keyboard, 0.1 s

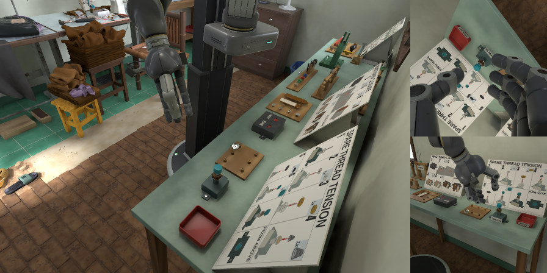R -50 377 541, 31 83 -47, 0 49 87, 42, tips 0 -37 176, 30 29 178, 0 29 178, -30 29 178. Camera 603, 5 65 76, 100 -8 0

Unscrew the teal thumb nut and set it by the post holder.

> d15 f6 s11 i4 x3
